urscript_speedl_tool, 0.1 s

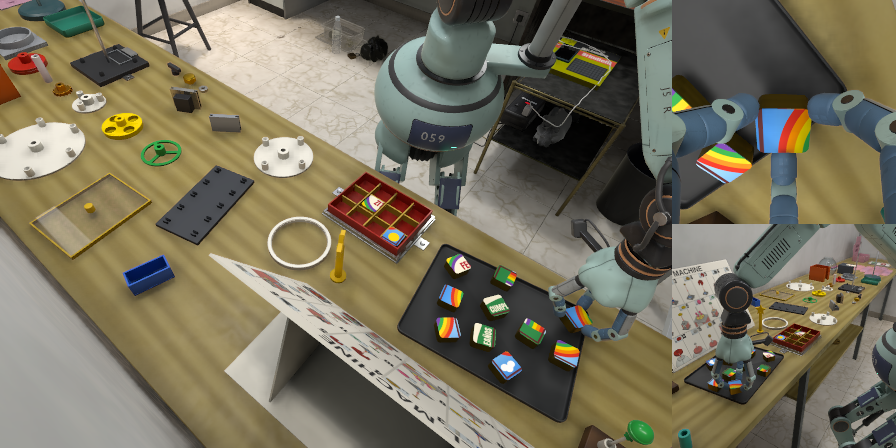R 415 566 288, 1 100 0, 98 -1 -22, 35, tips 0 -26 146, 22 12 147, -22 13 146. Base. Camera 609, 3 78 63, 100 -4 0

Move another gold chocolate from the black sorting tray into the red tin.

speedl(in_tool([0.036, -0.106, -0.110, 0.00, 0.00, -0.09]), a=5)
rq_move(218)
set_thumb([0.000, 0.000, 0.000])
set_index([0.000, 0.000, 0.000])
set_middle([0.000, 0.000, 0.000])
set_base([0.000, 0.000, 0.00])
